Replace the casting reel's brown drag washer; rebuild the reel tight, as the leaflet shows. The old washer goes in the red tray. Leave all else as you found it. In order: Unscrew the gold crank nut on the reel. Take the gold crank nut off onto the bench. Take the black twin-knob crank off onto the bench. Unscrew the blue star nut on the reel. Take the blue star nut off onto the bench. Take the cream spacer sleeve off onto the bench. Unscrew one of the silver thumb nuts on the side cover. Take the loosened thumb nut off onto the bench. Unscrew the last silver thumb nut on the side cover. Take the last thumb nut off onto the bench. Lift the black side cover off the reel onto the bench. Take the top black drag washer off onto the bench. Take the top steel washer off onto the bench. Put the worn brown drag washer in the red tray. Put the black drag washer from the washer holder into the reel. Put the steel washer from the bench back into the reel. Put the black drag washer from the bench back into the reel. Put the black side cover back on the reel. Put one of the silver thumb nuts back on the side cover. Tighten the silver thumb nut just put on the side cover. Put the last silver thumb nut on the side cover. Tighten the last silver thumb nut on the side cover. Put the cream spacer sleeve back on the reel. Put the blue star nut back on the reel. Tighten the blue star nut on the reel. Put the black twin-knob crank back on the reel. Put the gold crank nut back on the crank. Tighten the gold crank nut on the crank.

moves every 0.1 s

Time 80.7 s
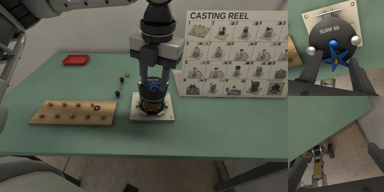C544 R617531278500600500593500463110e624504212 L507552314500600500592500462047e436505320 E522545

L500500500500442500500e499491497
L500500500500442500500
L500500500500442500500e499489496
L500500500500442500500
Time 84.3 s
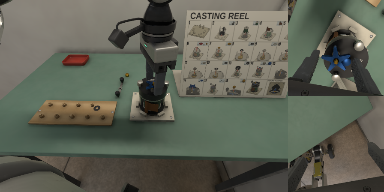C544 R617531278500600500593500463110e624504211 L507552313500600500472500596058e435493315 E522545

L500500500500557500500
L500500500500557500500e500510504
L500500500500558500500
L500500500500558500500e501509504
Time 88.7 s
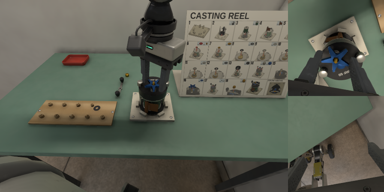C544 R617531278500600500593500463110e624504212 L507552314500600501418499557048e435489313 E522545

L500500500499442500500e501486492
L500500499500442500500
L500500499500442500500
L500500500500442499500e502486490
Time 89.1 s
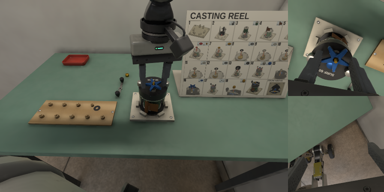C544 R617531278500600500593500463110e624504212 L507552314500600500404500473048e436484310 E522545

L500500500500443499500
L500500499500443500500e505484488
L501500500500446500510
L501500500500466500500
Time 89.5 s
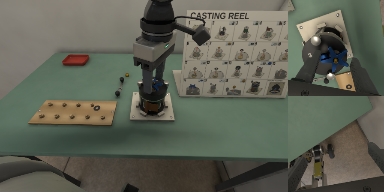C544 R617531278500600500593500463110e624504212 L507552314500600500447500415053e438477305 E522545

hold
hold
L499500500500504500500
L500500500500523500500
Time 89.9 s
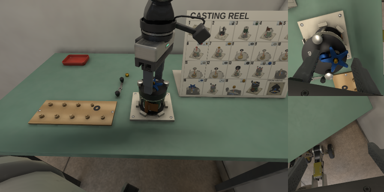C544 R617531278500600500593500463110e624504212 L507552314500600500450500414058e438477305 E522545

L500500500500545500500e496511509
L500500500500554500500
L500500500500556500500
L500500500500556500500e496514509
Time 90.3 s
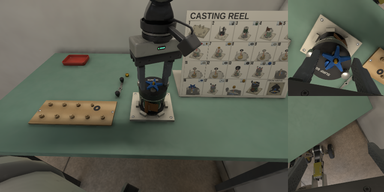C544 R616531278500600500593500463110e624504212 L507552314500600500403500477058e437483309 E522545

L500500501500556500500
L500500500500556500500e498512508
L500500500500555500500
L500500500500555500500
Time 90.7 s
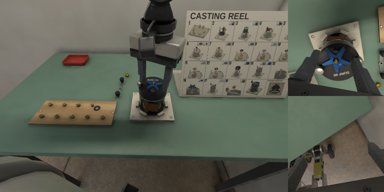C544 R616531278500600500593500463110e624504212 L507552314500600500418500557058e436489313 E522545

L500500500500556500500e499511506
L500500500500556500500
L500500500500556500500
L500500500500556500500e500510505
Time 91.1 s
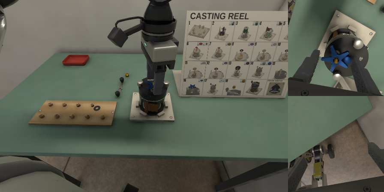C544 R617531278500600500593500463110e624504211 L507552314500600500488500599058e435494316 E522545

L500500500500556500500
L500500500500556500500
L500501500500556500500e500510504
L500500500500556500500
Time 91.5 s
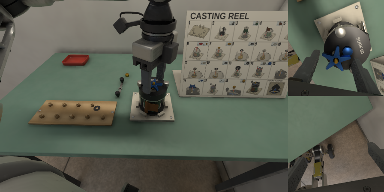C544 R617531278500600500593500463110e624504211 L507552314500600500567500574058e435499318 E522545

L500500500500555500500
L500500500500555500500e500508503
L500500500500556500500
L500500500501556500500
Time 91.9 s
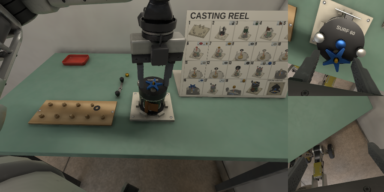C544 R617531278500600500593500463110e624504212 L507552314500600500600500500058e435503319 E522545

L500501500500556500500e501508503
L500500500500556500500
L500499500500552500500
L500500500500532500500
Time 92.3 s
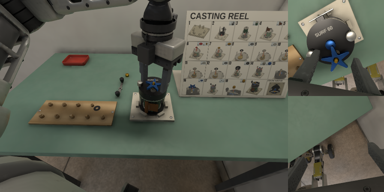C544 R617531278500600500593500463110e624504211 L507552314500600500571500430058e436507321 E522545

L500500500500511500500
L500500500500502500500
hold
hold
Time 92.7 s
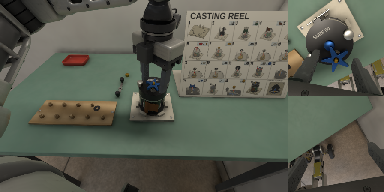C544 R617531278500600500593500463110e624504211 L507552314500600500568500426058e436508321 E522545

L500500500500500500460
L500500500500500500460
L500500500500500500460
L500500500500500500490
L500500500500496500490
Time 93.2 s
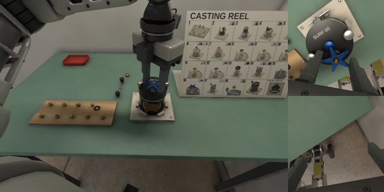C544 R617531278500600500593500463110e624504211 L507552314500600500568500426048e436508321 E522545

L500500500500477500490e499494498
L500500500500456500500
L500500500500447500500e498491497
L500500500500445500500
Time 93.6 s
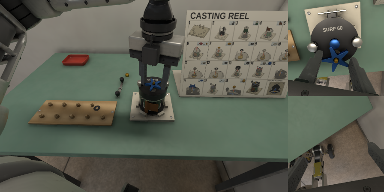C544 R617531278500600500593500463110e624504212 L507552314500600500596500472047e436505320 E522545

L500500500500445500500e499489496
L500500500500445500500
L500500500500446500500
L500500500500446500500e499490496
